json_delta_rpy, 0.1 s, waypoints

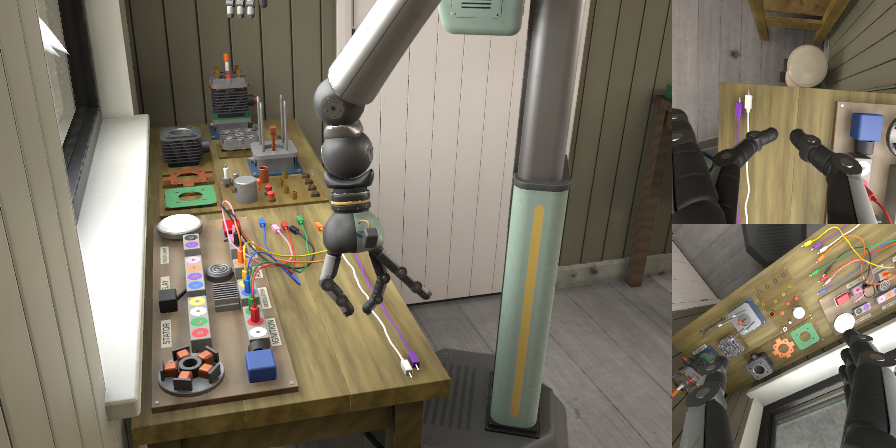R 546 39 454, 0 0 -100, 0 100 0, 126, tips 0 -75 145, 23 74 147, 0 74 147, -23 74 147. L 165 672 109, -13 27 -95, 90 44 0, 13, tips 0 16 144, 23 -102 129, 0 -15 147, -23 -102 130. Base. Camera -32 1587 686, 22 -88 -43, -97 -24 -1

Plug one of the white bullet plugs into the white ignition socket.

{"right": {"position": {"x": 0.0, "y": 0.1, "z": -0.1}, "rotation": {"roll": 0.0, "pitch": -0.1, "yaw": 0.0}}, "left": {"position": {"x": -56.6, "y": -13.5, "z": -24.6}, "rotation": {"roll": -1.2, "pitch": -0.7, "yaw": 1.1}, "thumb": {"thumb_x": 0.0, "thumb_y": -0.4, "thumb_z": -0.3}, "index": {"index_x": 0.0, "index_y": 0.4, "index_z": 0.2}, "middle": {"middle_x": 0.0, "middle_y": 0.5, "middle_z": -0.2}, "ring": {"ring_x": 0.0, "ring_y": 0.1, "ring_z": 0.1}}, "base": {"forward": 0.7, "left": 0.1, "turn_left": 0.0}}
